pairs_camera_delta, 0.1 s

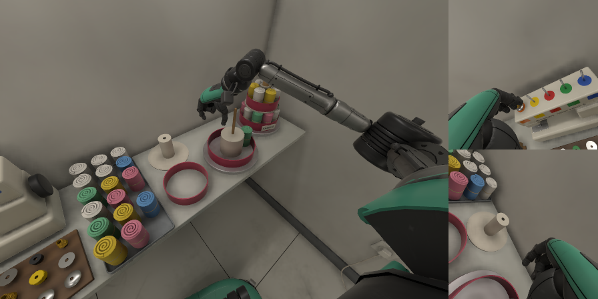R -36 -101 565, 2 58 81, -92 -30 24, 36, tips 15 12 125, 15 82 125, 6 43 74, -10 40 66, -21 39 59. L -510 89 117, -5 69 72, 81 45 -37, 96, tips 15 12 123, 21 -106 124, 4 -106 125, -13 -107 122, -28 -104 102. Base. Head -24 39. Camera 512, 5 -70 -72

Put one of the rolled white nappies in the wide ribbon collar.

R: position x=-53 y=+16 z=-14 rotation rx=+3.7 ry=-1.6 rz=-3.1 grip=+1 thumb thumb_x=+0 thumb_y=+0 thumb_z=+0 index index_x=+0 index_y=+0 index_z=+0 middle middle_x=+0 middle_y=+0 middle_z=+0 ring ring_x=+0 ring_y=+0 ring_z=+0 little little_x=+1 little_y=+0 little_z=+0 | L: position x=+0 y=+0 z=+0 | base forward=+0 left=+0 turn_left=+0.0
